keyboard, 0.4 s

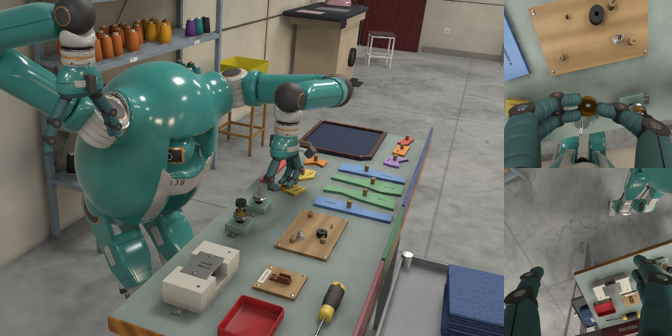R -307 369 981, 0 100 0, 65 0 76, 126, tips 0 -75 146, 12 74 147, -12 74 147. L 106 558 1208, 0 100 -1, -62 -1 -79, 17, tips 0 19 129, 12 -16 131, -12 -15 131. Base. Camera 1495, 2 39 92, 100 -6 0

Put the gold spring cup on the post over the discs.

L> a40 f4 w43 q12 x15 index 0 0 -1
